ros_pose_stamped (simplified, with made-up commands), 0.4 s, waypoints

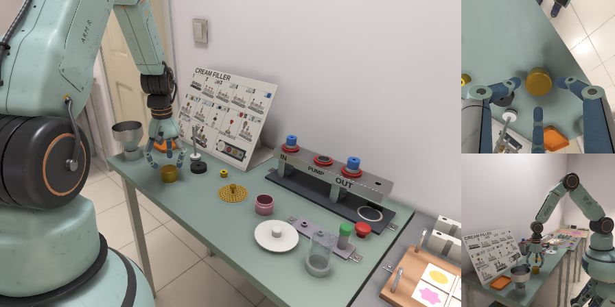R 428 119 65, 1 0 -100, 5 100 0, 65, tips 0 -40 147, 35 20 147, -35 20 147. Base. Camera -219 -378 519, 81 35 -48, 40 -92 0
pose: {position: {x: 0.4280, y: 0.1191, z: 0.0654}, orientation: {x: 0.023, y: 1.000, z: 0.000, w: 0.004}}
gripper: {position: 0.0646}
thumb: {thumb_x: 0.0000, thumb_y: -0.0404, thumb_z: 0.1466}
index: {index_x: 0.0350, index_y: 0.0201, index_z: 0.1467}
middle: {middle_x: -0.0348, middle_y: 0.0202, middle_z: 0.1465}
base: {forward: 0.0000, left: 0.0000, turn_left: 0.000}

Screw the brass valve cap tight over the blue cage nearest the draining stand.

pose: {position: {x: 0.4264, y: 0.1165, z: 0.0409}, orientation: {x: 0.024, y: 1.000, z: 0.001, w: 0.004}}
gripper: {position: 0.0591}
thumb: {thumb_x: 0.0000, thumb_y: -0.0354, thumb_z: 0.1466}
index: {index_x: 0.0310, index_y: 0.0181, index_z: 0.1467}
middle: {middle_x: -0.0308, middle_y: 0.0172, middle_z: 0.1465}
base: {forward: -0.0001, left: 0.0001, turn_left: 0.000}
